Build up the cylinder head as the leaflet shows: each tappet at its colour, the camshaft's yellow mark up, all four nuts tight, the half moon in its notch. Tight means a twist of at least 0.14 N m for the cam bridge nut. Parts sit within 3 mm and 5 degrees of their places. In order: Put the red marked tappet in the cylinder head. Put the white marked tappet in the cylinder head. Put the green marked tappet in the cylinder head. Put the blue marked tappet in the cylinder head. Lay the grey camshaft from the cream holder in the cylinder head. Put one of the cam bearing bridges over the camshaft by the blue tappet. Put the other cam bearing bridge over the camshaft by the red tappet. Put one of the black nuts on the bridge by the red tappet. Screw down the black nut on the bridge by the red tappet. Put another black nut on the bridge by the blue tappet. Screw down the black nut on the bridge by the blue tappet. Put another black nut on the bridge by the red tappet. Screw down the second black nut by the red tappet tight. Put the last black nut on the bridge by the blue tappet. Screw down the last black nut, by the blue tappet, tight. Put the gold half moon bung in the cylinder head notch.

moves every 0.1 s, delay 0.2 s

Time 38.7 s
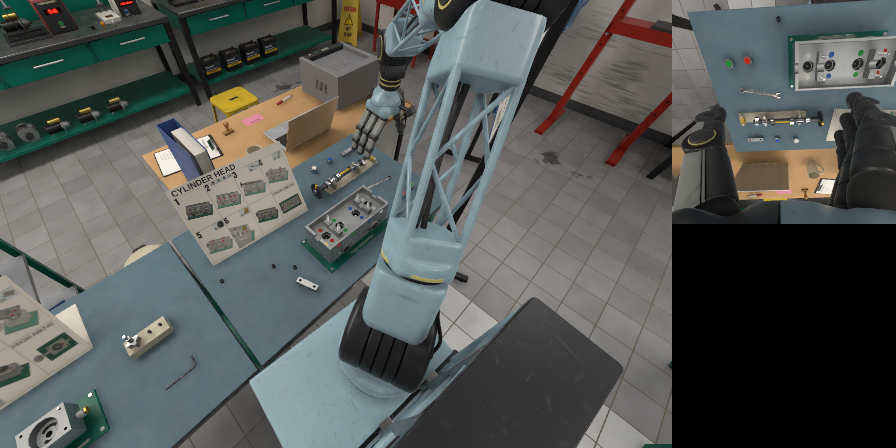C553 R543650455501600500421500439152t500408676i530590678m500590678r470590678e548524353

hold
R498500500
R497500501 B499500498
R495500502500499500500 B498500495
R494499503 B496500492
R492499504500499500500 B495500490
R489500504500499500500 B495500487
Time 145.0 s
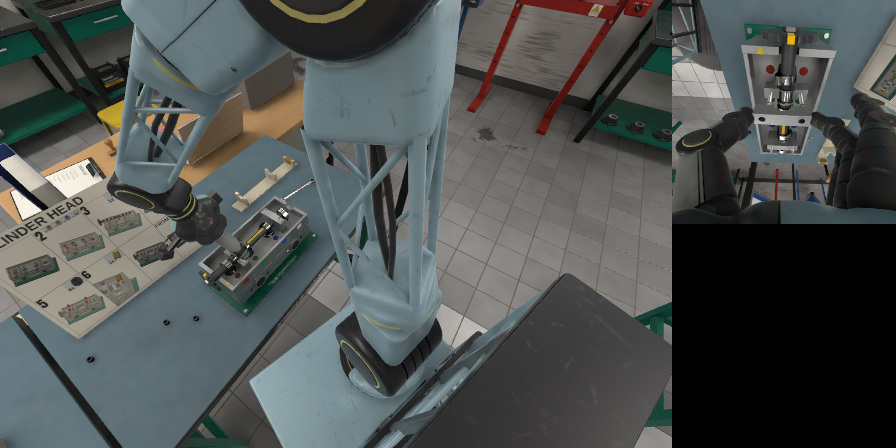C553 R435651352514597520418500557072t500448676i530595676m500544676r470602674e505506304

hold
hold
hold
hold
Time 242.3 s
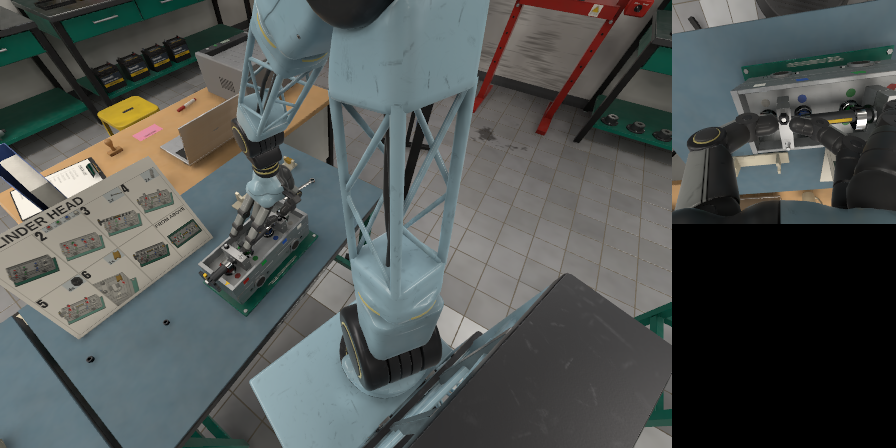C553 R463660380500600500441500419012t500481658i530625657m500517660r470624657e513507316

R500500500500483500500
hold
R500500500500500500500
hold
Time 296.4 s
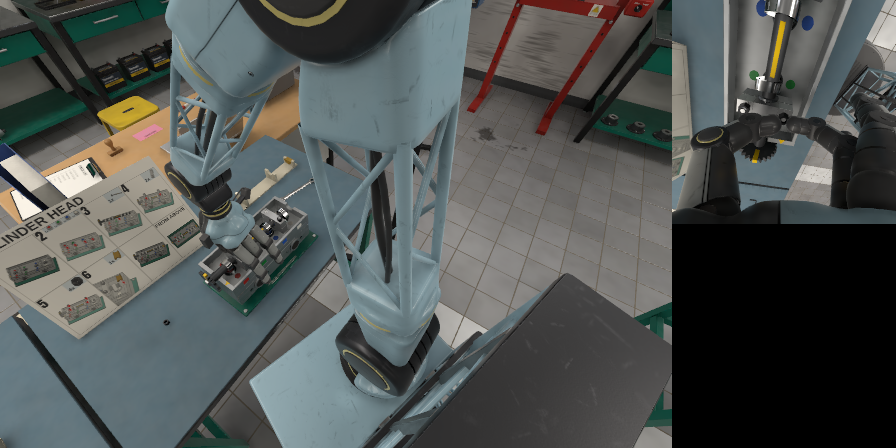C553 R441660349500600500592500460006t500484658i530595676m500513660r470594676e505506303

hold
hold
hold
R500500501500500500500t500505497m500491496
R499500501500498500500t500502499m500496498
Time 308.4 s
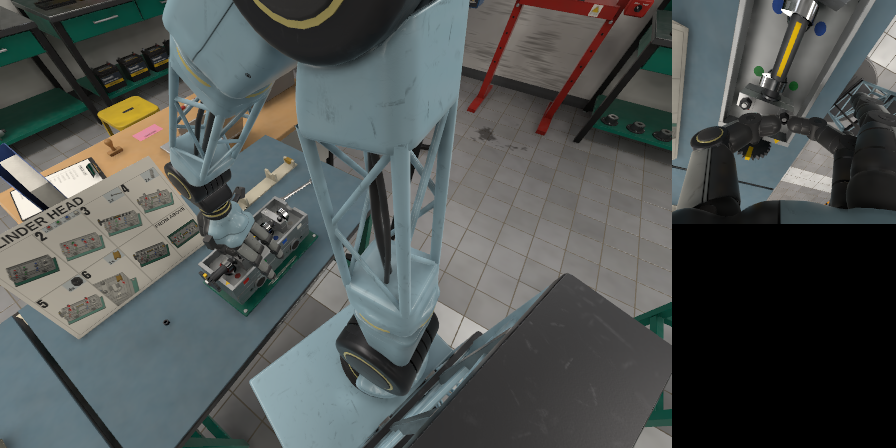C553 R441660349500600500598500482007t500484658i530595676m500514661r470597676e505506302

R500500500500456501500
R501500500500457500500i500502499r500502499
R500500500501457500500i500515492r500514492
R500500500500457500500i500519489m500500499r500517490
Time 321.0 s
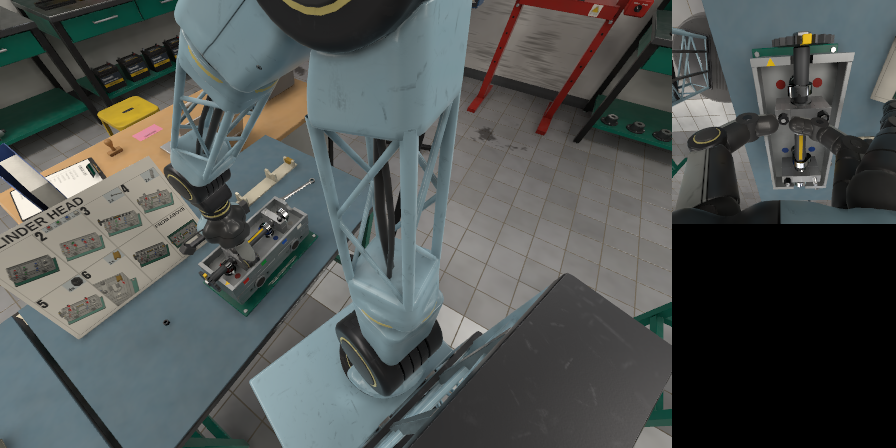C553 R441660349500600500420500559012t500481658i530624657m500516660r470622659e507506306

hold
hold
R500500500500502500500t500502500m500498500r500503497
Rt500505500m500495500
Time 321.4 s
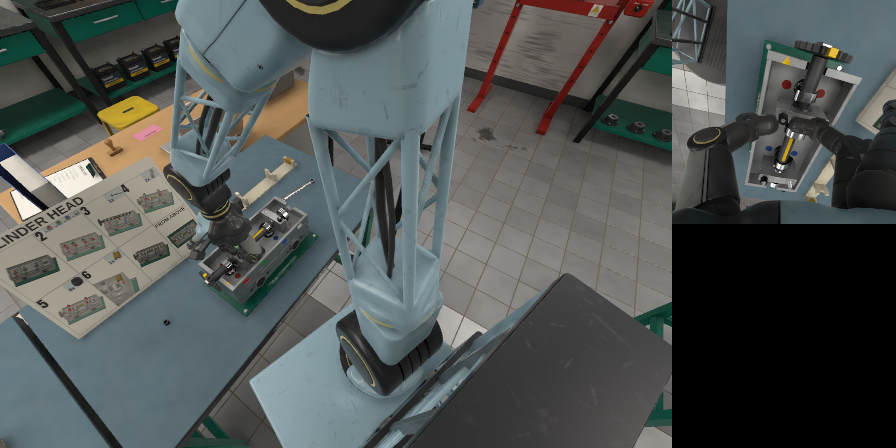C553 R441660349500600500408500539012t500481658i530624657m500516660r470622659e507506306

R500500500500502500500r500503497
R501500500500505500500t500505500m500495500
R500500500500519500500t500500499m500499500
R500500500500534500500t500502498i500498502m500495497r500502498
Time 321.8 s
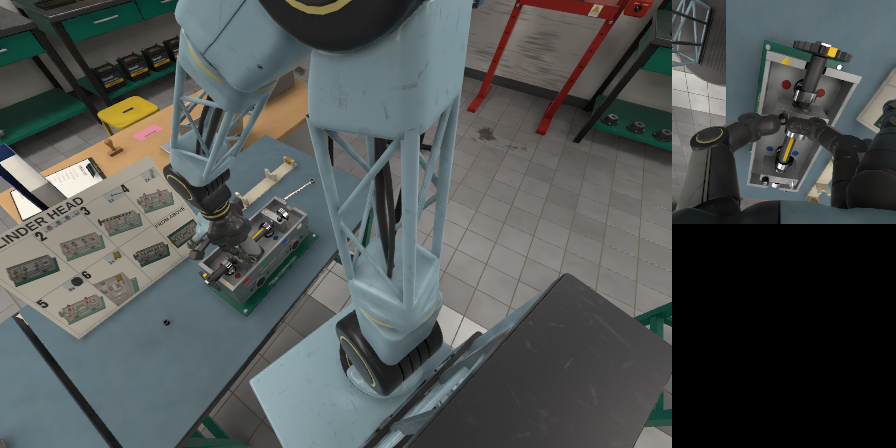C553 R441660349501600500409500541006t500484658i530624657m500513660r470621660e507506306

R500501500500541500500t500504497i500495505m500492495r500499501
R500500499500543500500t500506496i500493506m500490494r500495504
R500500499500543500500i500492506r500493506
R500500499500543500500i500492506m500489494r500492506
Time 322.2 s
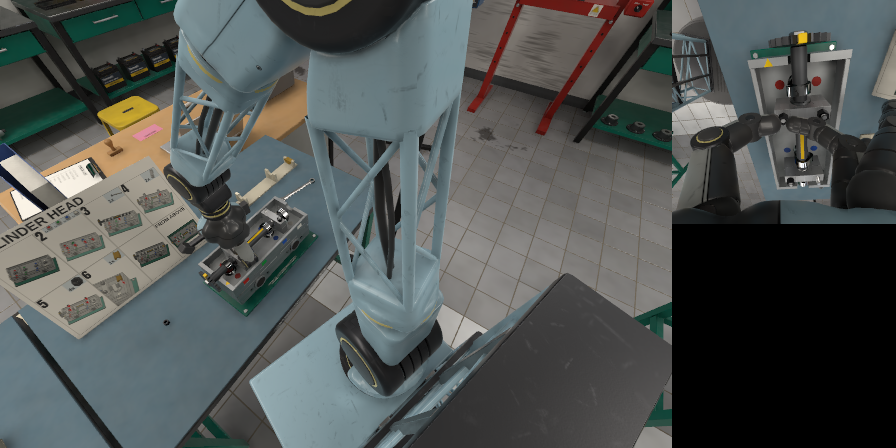C553 R441661349500600500433500574006t500484658i530623659m500513660r470620662e507506306

R500500499500542500500i500492506r500493505
R500500499500542500500i500492505
R500500499500542500500i500492505r500499501
R500500499500543500500i500492505
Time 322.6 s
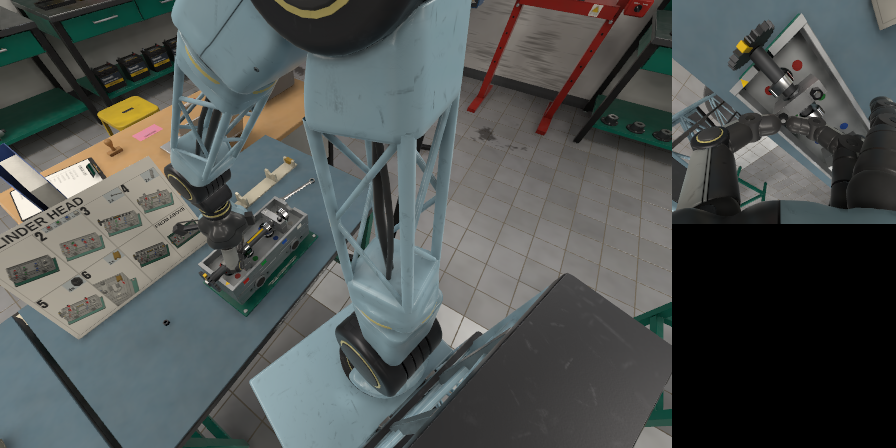C553 R441661349500600500496500600006t500484658i530612667m500513660r470608670e506506305

R499500499500543500500i500492505
R499500499500543500500i500492504
R499500499500542500500
R499500499500542500500
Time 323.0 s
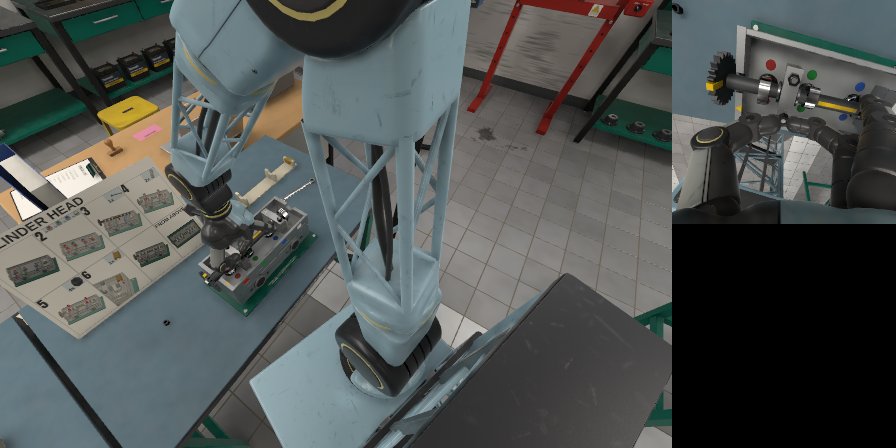C553 R441661349500600500556500583006t500484658i530602674m500513660r470608670e506506304

R499500499500543500500t500506497i500497501
R499500499500543500500
R499500499499542500500
R499500499499542500500
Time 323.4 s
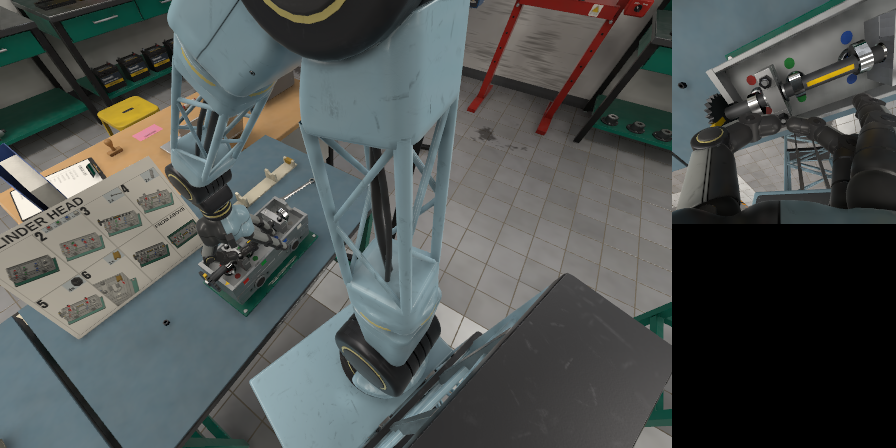C553 R441661349500600500594500535005t500484658i530596676m500513661r470608670e505506303

R499500499500543500500
R499500499500540499500
R499500499500525500500
R499500500500509500500
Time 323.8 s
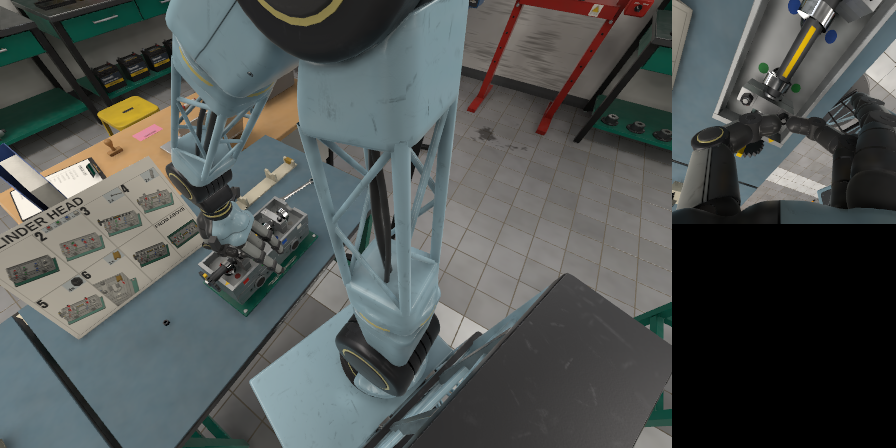C553 R441661349500600500598500481005t500485658i530595676m500513661r470608670e505506303

R499500500500501500500
hold
R500500500500500500500
hold
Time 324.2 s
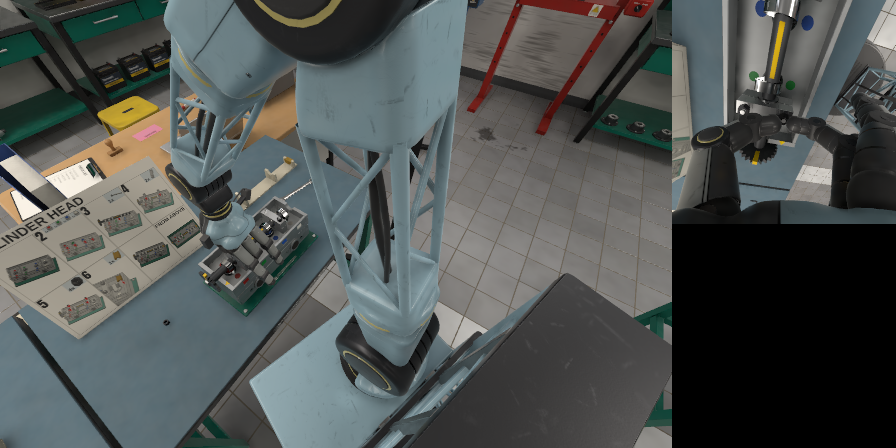C553 R441661349500600500591500459005t500485658i530595676m500513661r470608670e505506303

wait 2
R499500500500500500500t500504497m500490494
R499500500500498500500t500502499m500496498
R499500500500483500500t500499500m500500501
R499500500500466500500m500501500
R499500500500458500500t500498500m500501500
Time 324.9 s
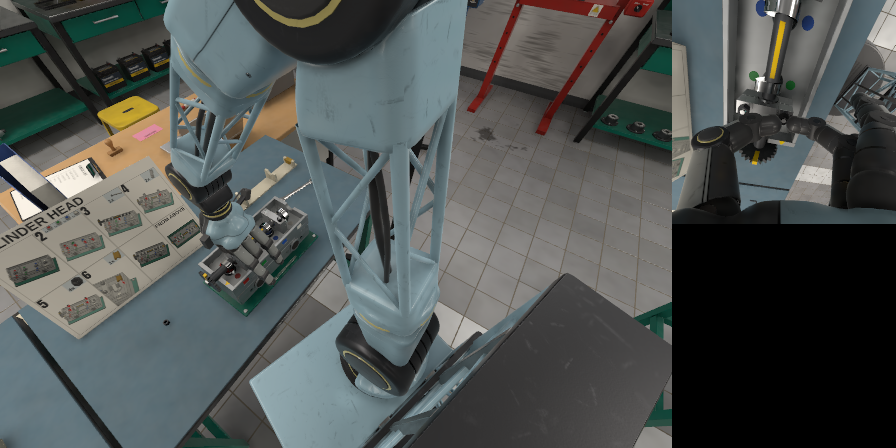C553 R441661349500600500593500462006t500485658i530595676m500513661r470608670e505506303

R499501500500457501500t500498500m500501499
R500500500500456501500t500497500m500502499
R500500500500456500500m500502499
R500500500500457500500i500505497r500503498
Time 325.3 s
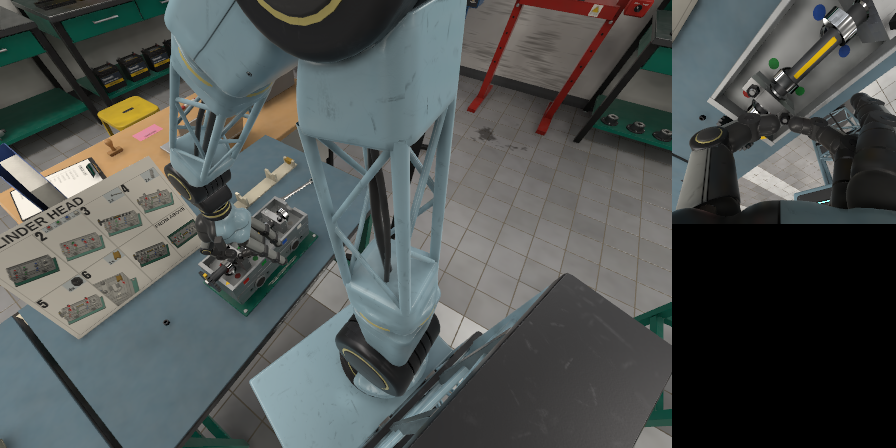C553 R441661349500600500598500521010t500483658i530595676m500516661r470608670e505506303

R500500500500457500500i500516491m500501500r500509493
R501500500500457501500i500517491r500512491
R500500500500457501500i500520487m500499500
R500500500500457500500i500515490r500509493
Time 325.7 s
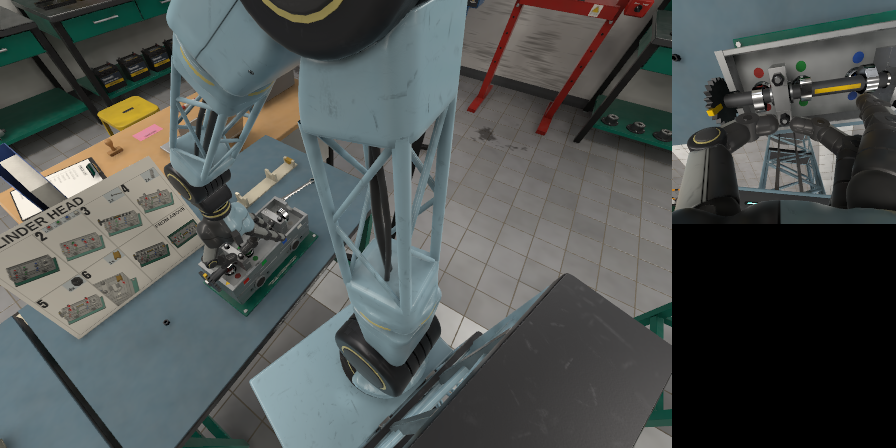C553 R441661349500600500560500580013t500481658i530608669m500517660r470614666e505506304

R500500500501457500500i500510492
R501500500500457500500i500506495r500505496
R501500500500457500500
R500500500500457500500r500503497
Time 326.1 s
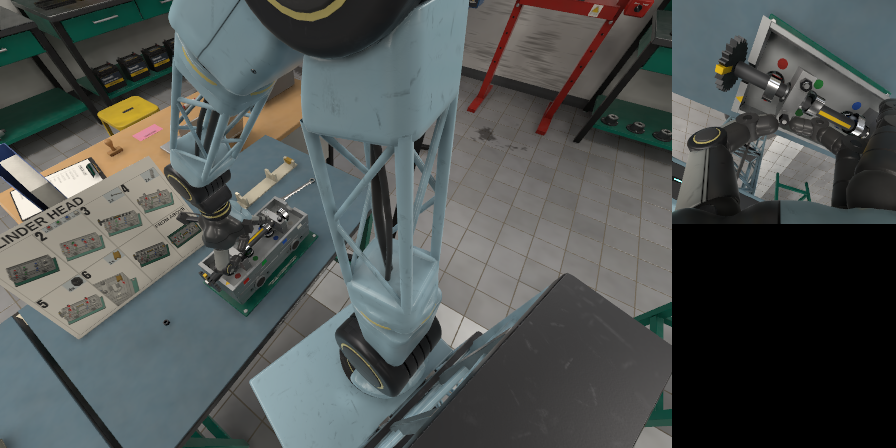C553 R441661349500600500502500600012t500481658i530623658m500516660r470621660e506506305

R500500500500457500500
R500500500500457500500
R500500500500457501500
R500500500500457501500
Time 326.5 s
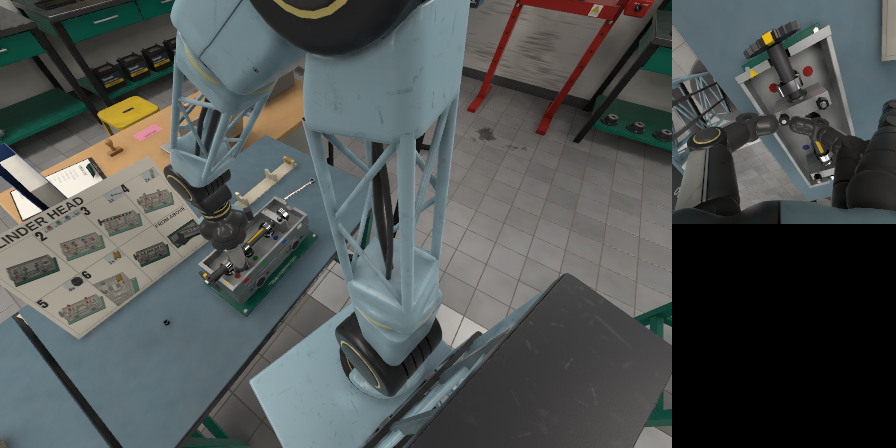C553 R441661349500600500449500586012t500481658i530624657m500516660r470624657e506506305

R501499500500460500500
R500500501500474500500
R500500500500490500500
hold
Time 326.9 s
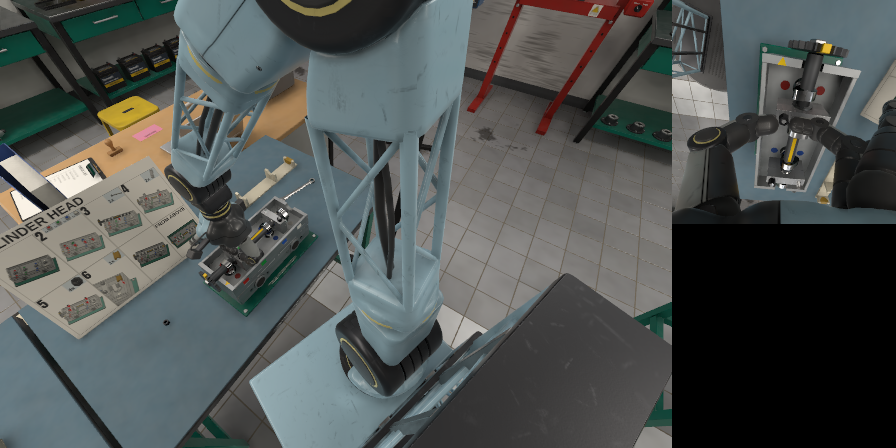C553 R441661349500600500409500541012t500481658i530624657m500516660r470624657e507506306

hold
R500500501500501500500t500502500m500498500
R500500501500502500500t500505500m500495500
R500500500500502500500m500495500
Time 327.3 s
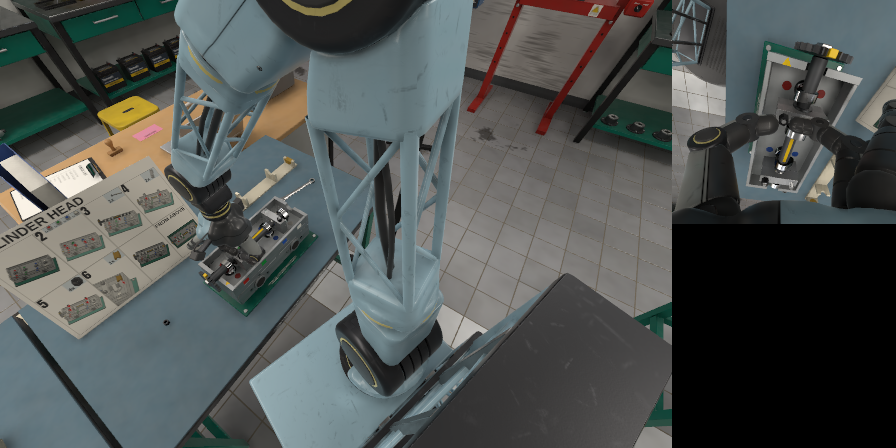C553 R441661349500600500408500540012t500481658i530624657m500516660r470624657e507506306

R500500500500505500500t500505500m500495500
R500500500500519500500t500500499m500499499
R500500500500534500500t500502498i500498502m500495497r500498502
R500501500500541500500t500504497i500493506m500492495r500493506
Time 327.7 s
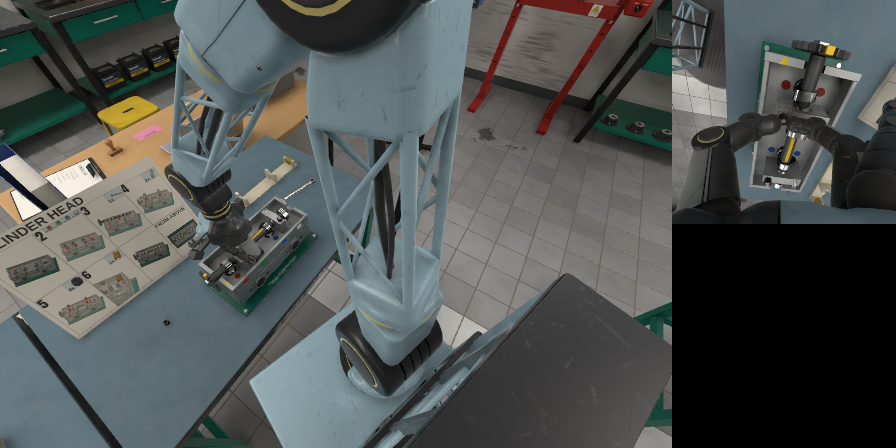C553 R441661349500600500414500551006t500484659i530624657m500513661r470624657e507506306

R500500500500542500500t500506496m500490494r500493506
R500500499500543500500i500492506r500492506
R500500499500543500500i500492506m500489494r500492506
R500500499499543500500i500492506r500492506
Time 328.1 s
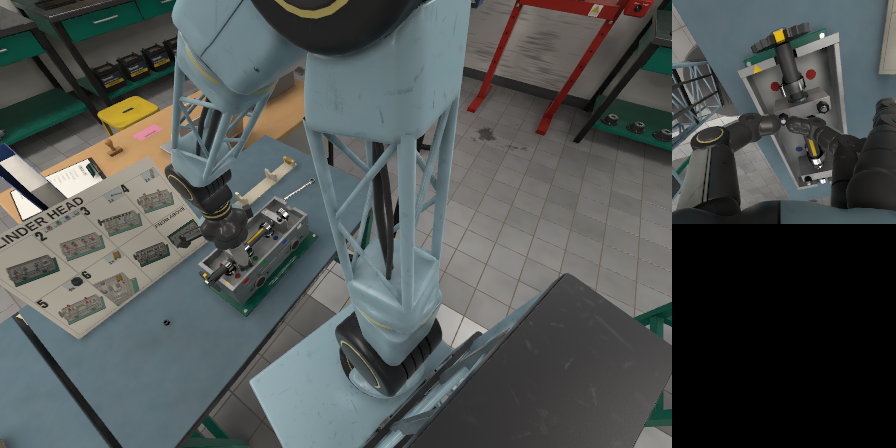C553 R441661349500600500459500591006t500484658i530617663m500513660r470617663e506506305

R500500499499542500500i500492505r500492505
R500500499500542500500i500492505r500492505
R500500499500542499500i500492505r500492505
R500500499500543499500i500492505r500492505
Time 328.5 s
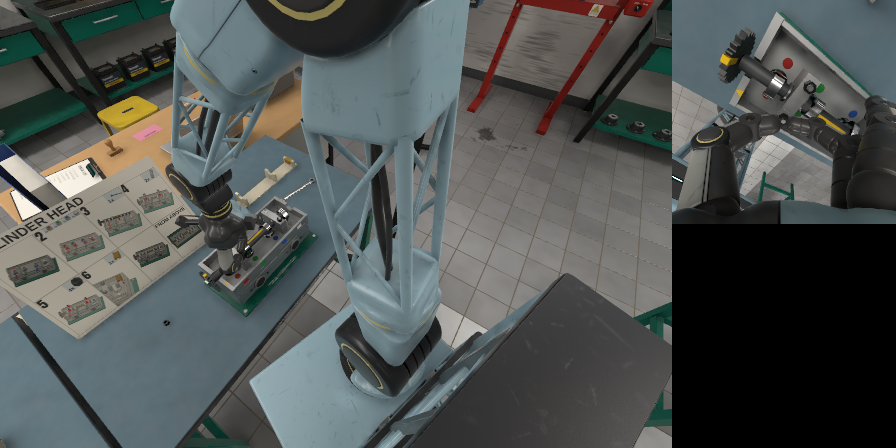C553 R441661349500600500520500598006t500484658i530607670m500513660r470607670e506506304

R500500499500543500500
R500500499500542500500
R499500499500542500500
R499500499500543500500
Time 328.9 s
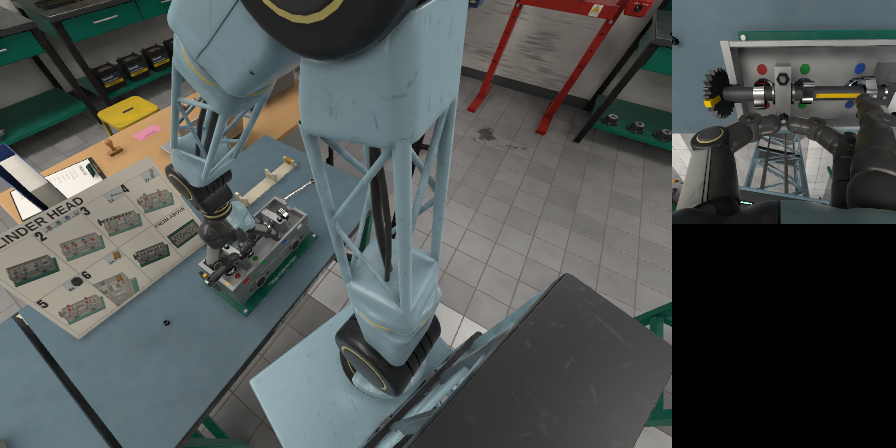C553 R441661349500600500573500568006t500484658i530600675m500513660r470600675e505506304

R499500499500543500500
R499500499500542500500
R499500499500542500500
R499500499499543500500
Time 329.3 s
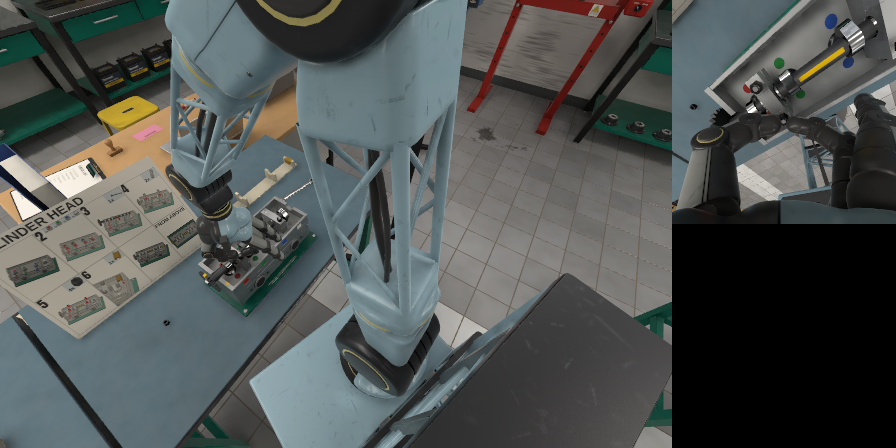C553 R441661349500600500598500520006t500484658i530599675m500513660r470599675e505506303

R499500499499540500500
R499500499500525500500
hold
R499500500500501500500
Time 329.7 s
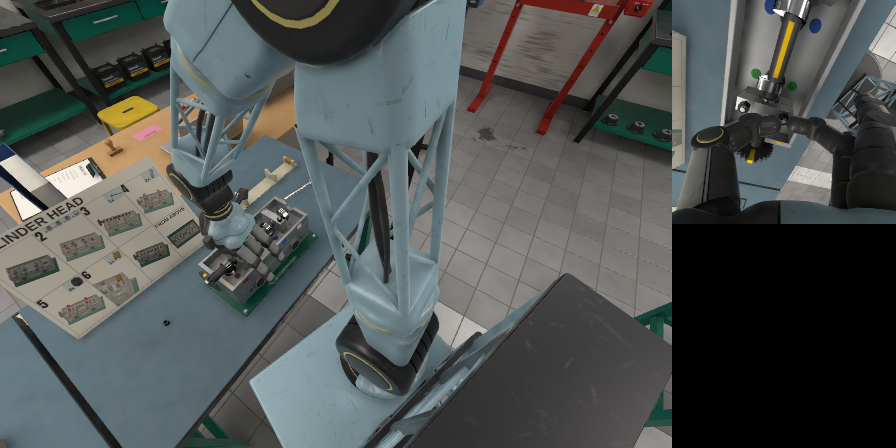C553 R441661349500600500593500463006t500484658i530599675m500513660r470599675e505506302

hold
Rt500504498m500492496
R499500500500500500500t500501499m500497498
R499500499500498500500t500499500m500501500
R499500499500483500500
R499500500500466500500t500498500m500501500
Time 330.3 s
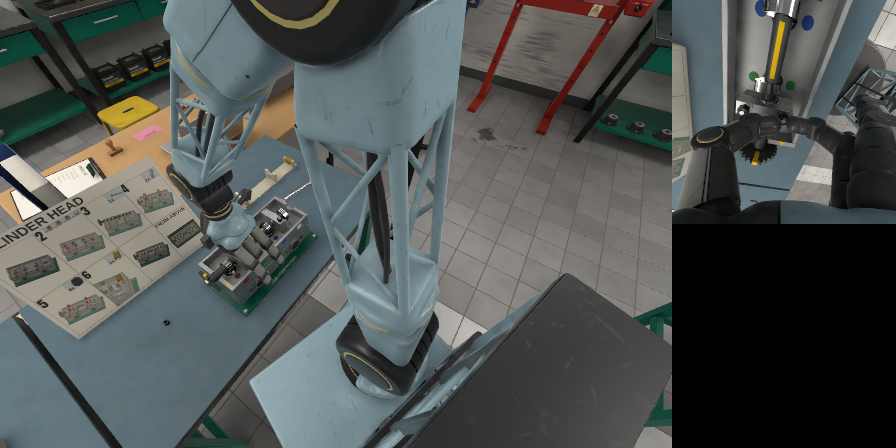C553 R441661349500600500591500459006t500484658i530599675m500513660r470599675e504506302

R500500501500458500500t500498500m500501500
R500500501500456500500t500497500m500502500
R500500500501456500500m500502500
R500500500500457500500
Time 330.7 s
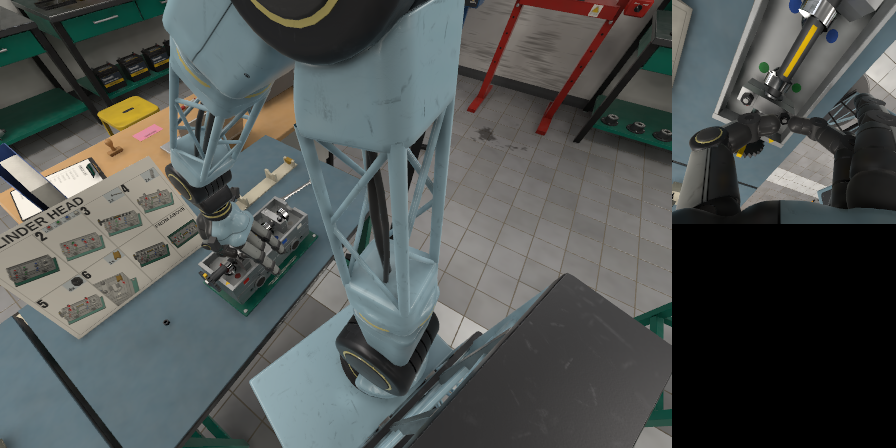C553 R441661349500600500600500505009t500483658i530599675m500515661r470599675e505506303

R500500499500457501500i500510494r500510494
R500500500500457501500i500515491r500518489
R500500500500457500500i500515490r500519487
R500500500500457500500i500511491
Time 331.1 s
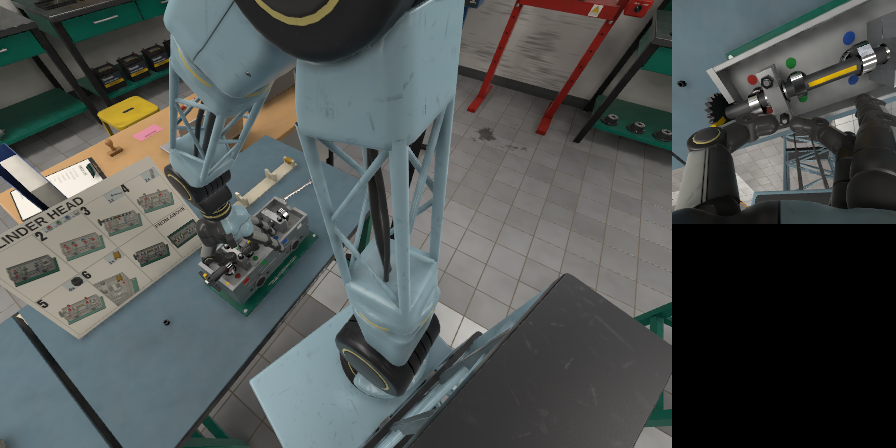C553 R441661349500600500577500564013t500481658i530604672m500517661r470604672e505506304

R500500500500457500500m500500499r500509493
R501499500500457500500i500507495r500506495
R501500500500457500500r500504496
R500500500500457500500r500502498
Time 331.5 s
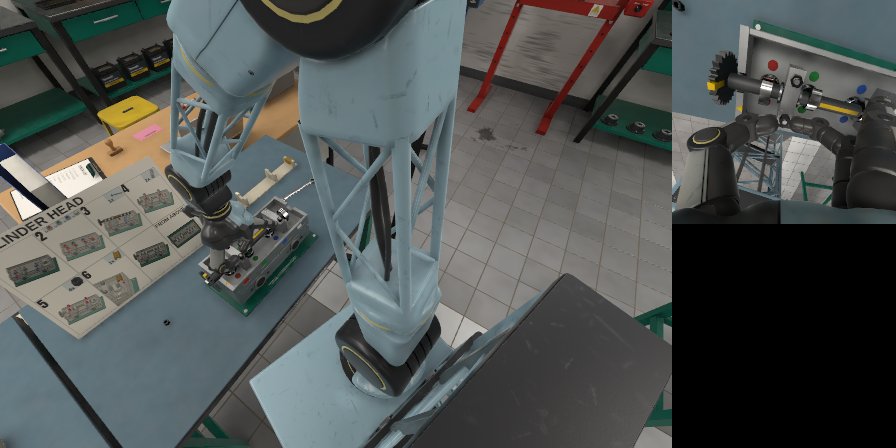C553 R441661349500600500533500595013t500481658i530613666m500517660r470620661e505506304

R500500500500457500500i500505496r500501499
R500500500500457501500i500505496r500504496
R500500500500457501500i500505496
R501500500500457500500i500505495
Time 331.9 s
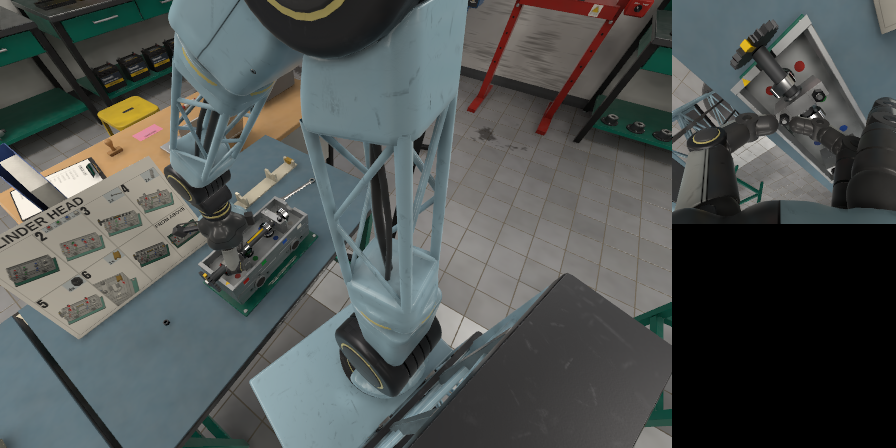C553 R441661349501600500463500593013t500481658i530619662m500517660r470622660e506506305

R500500500500457500500r500503497
R500500501500460500500r500503497
R500499501500474500500
R500500500500490500500
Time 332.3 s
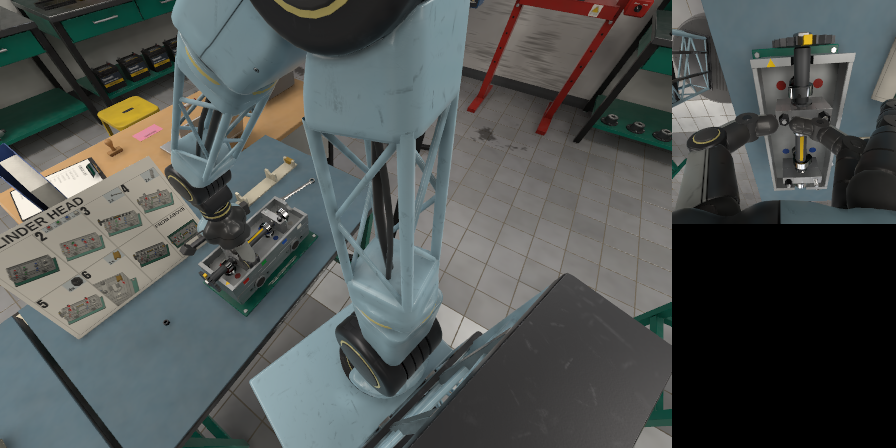C553 R441661349500600500416500554013t500481658i530624657m500517660r470621660e506506306

R500500500r500503497
hold
Rt500502500m500499500r500504496
R500500500500501500500t500505500m500495500
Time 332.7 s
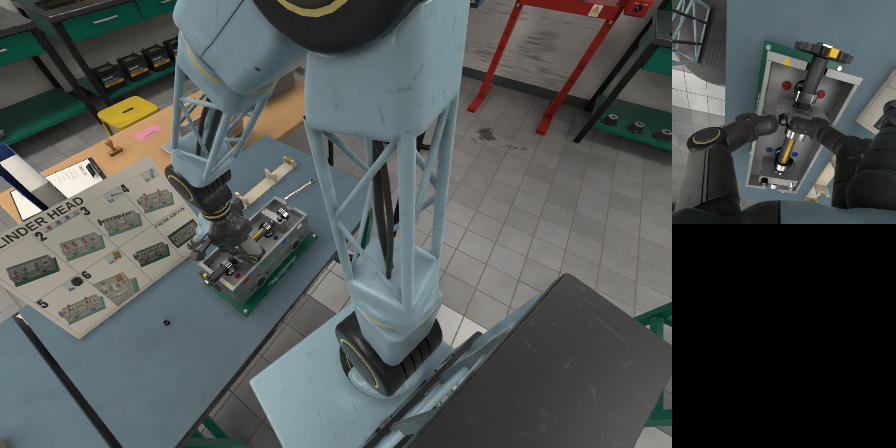C553 R441661349500600500408500540013t500481658i530625657m500517660r470620661e506506306

R500500500500502500500
R500500500500502500500t500504500m500495500
R500499500500505500500t500499500m500495500
R500500500500519500500t500501498i500499501m500497498r500504496
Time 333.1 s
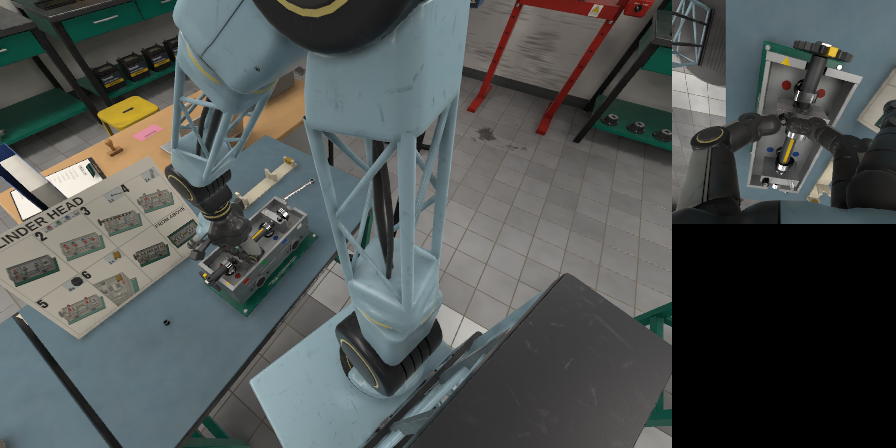C553 R441661349500600500409500541006t500484658i530625657m500513660r470620661e506506306

R501500499500534500500t500503497i500495504m500494496r500501499
R501500499500542500500t500506496i500493506m500491494r500497503
R501500499500543500500t500505497i500492506r500494505
R500500499500544500500t500506497i500492506m500489494r500493505
